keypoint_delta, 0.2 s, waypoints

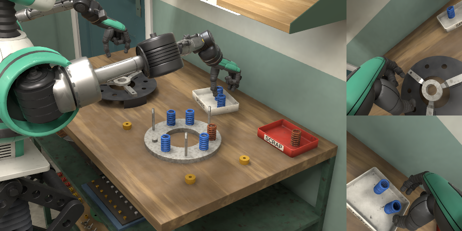R 165 725 1483, 2 100 0, 83 -1 56, 52, tips 15 13 124, 24 80 126, 6 80 125, -10 40 66, -21 39 59. L -194 650 1627, 1 100 0, -83 1 -56, 33, tips 15 -13 124, 15 -80 125, 6 -44 75, -10 -40 67, -22 -39 60. Base. Camera 796, 0 48 87, 100 0 0

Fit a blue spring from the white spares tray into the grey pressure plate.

R498509499495501497503501502t501499500i500500500m500500500r500500500l500500500 L500500500497500497504500502t500501500i500500500m501500500r500500499l500500500 B500500500
